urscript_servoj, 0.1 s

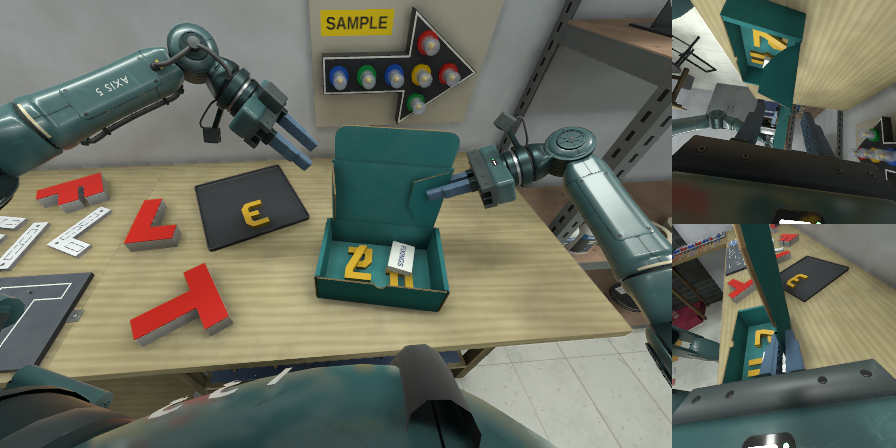R joints 56 21 -39 65 105 -85 -71, 550 -50 172, -14 88 -46, 99 16 0, 6. L joints 80 57 -70 94 -61 70 -49, 506 181 245, 11 -71 -70, 99 15 0, 50. Torso joints 379. Base. Head 15 46. Camera 106 21 508, 67 18 -72, 26 -97 0
servoj([0.9845, 0.3750, -0.6750, 1.1258, 1.8276, -1.4905, -1.2377]) # right
rq_move(240) # right
servoj([1.4012, 1.0030, -1.2271, 1.6363, -1.0660, 1.2189, -0.8557]) # left
rq_move(139) # left
set_torso([0.379])
set_base([0.000, 0.000, 0.0000])
set_head([0.2616, 0.8029])

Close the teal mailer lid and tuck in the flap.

servoj([0.9807, 0.3721, -0.6818, 1.1202, 1.8183, -1.4859, -1.2375]) # right
rq_move(255) # right
servoj([1.5367, 0.9598, -1.2874, 1.6876, -1.1880, 1.2621, -0.6902]) # left
set_head([0.2599, 0.8024])
